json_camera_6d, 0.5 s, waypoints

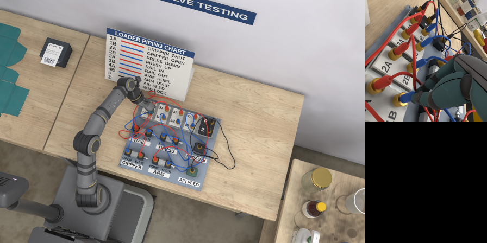R -158 -51 1963, -6 35 93, 85 50 -13, 0, tips 15 33 105, 14 45 106, 5 37 55. Base. Camera 1957, 2 -29 -96
{"arm": {"position": [-0.158, -0.051, 1.963], "rotation": [0.518, -0.790, 0.329, 0.853, 0.504, -0.133], "gripper": 0.000, "thumb": [0.015, 0.033, 0.105], "index": [0.014, 0.045, 0.106], "middle": [0.005, 0.037, 0.055]}, "base": [0.000, 0.000, 0.000]}

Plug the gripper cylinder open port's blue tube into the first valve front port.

{"arm": {"position": [-0.158, -0.052, 1.963], "rotation": [0.517, -0.787, 0.336, 0.853, 0.505, -0.131], "gripper": 0.000, "thumb": [0.013, 0.029, 0.104], "index": [0.013, 0.049, 0.105], "middle": [0.005, 0.037, 0.061]}, "base": [0.000, 0.000, 0.000]}
